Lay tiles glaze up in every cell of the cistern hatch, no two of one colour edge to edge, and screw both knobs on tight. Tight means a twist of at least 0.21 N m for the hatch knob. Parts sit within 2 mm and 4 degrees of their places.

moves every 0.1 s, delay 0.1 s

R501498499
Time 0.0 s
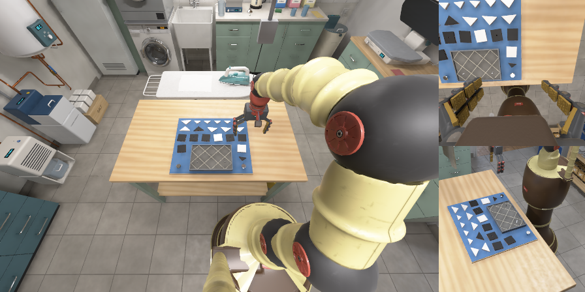C560 R538662360501600499600499498132e544537271

B500503500
B500511500
B501522500
B501533500
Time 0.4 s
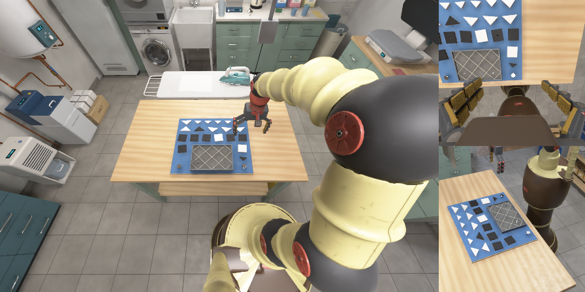C560 R537662361500600499600500498132e541538271

B502543500
B502551500
B502556500
B502560500
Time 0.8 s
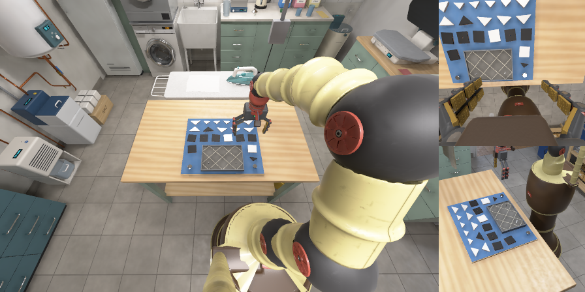C560 R537662360500600499600499498132e543537271

B502561500
B502560500
B502556500
B502550500
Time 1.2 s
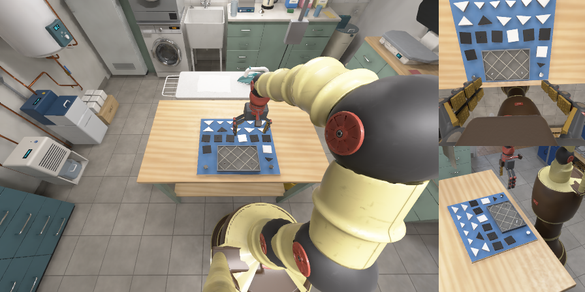C560 R538661360501600499600499498132e544537271

B502542500
B501532500
B500521500
B500510500
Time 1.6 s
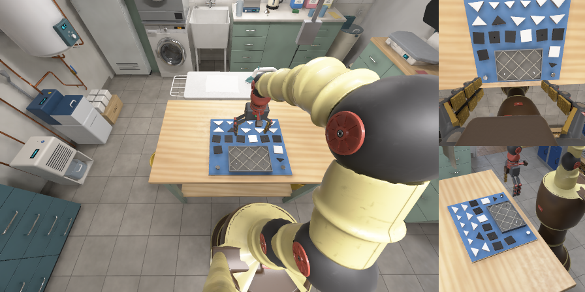C560 R539661360501600499600499498132e546537270

R503499498
hold
hold
hold
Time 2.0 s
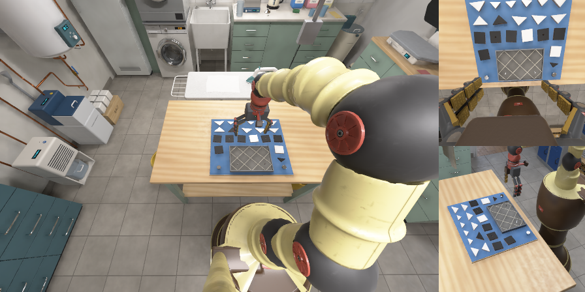C560 R538662360500600499600500498132e543537271

hold
hold
hold
hold
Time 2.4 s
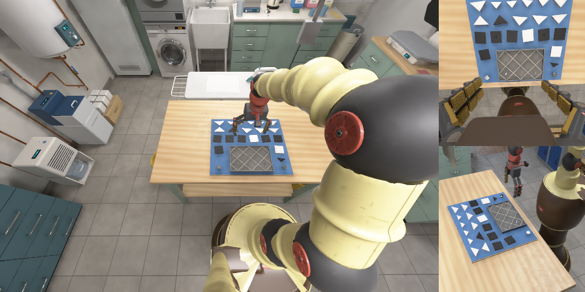C560 R538662360501600499600499498132e544537271

R511507501500500500460
R522518504500501500460
R539534509500501500460
R552545512501501500500
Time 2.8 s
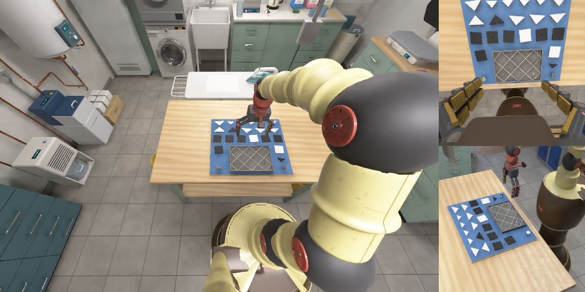C560 R546669363500600499600500497132e546540277

R559552513501502500500
R560553512501502499460
R560552512501502499460
R559552512502501498460
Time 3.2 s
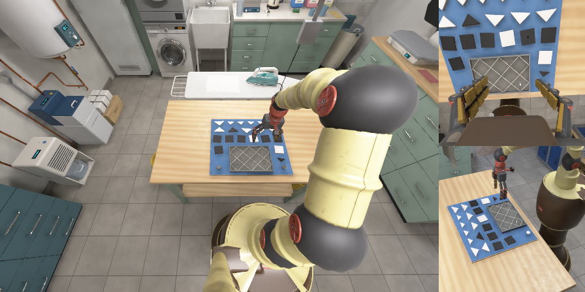C560 R569691367499600498600501495102e555549293

R559551513502501498465
R558550512
R553544511501502499500
R545536509
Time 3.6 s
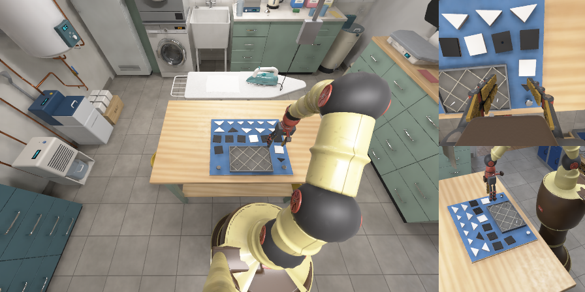C560 R592712372499600499600501493067e569563308

R531525506
R518517503
R507508501
hold
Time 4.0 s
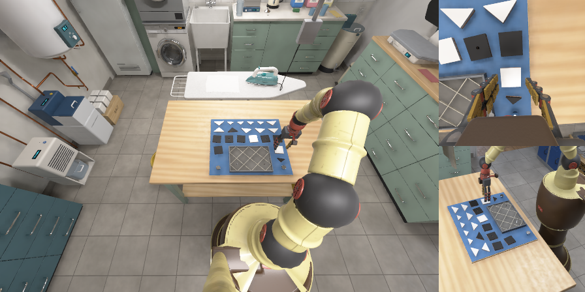C560 R601721374499600499600501492067e575570313

hold
hold
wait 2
R499497499
hold
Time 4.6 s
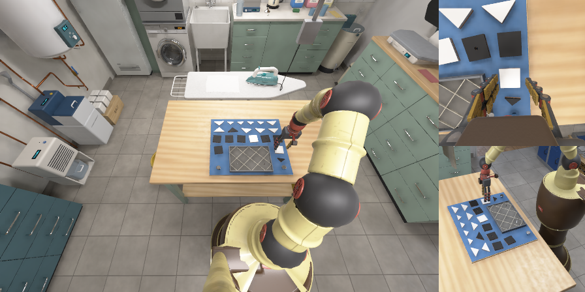C560 R602721374500600500600500492067e575570313

R498497498
hold
R499498499
hold
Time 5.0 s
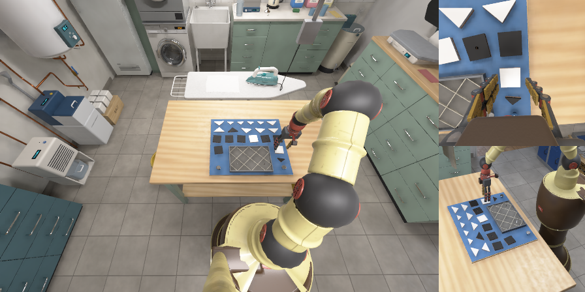C560 R601721374500600500600500492067e575570313

R498502500
R496510499500501500500
R496514499
R497514499
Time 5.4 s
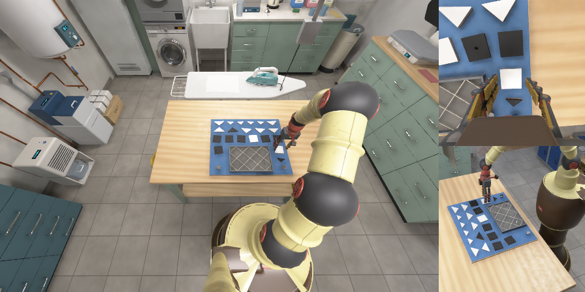C560 R600725374500600499600500492067e575572315

R499509499
R499504498
R499500499500500499487
R499499499
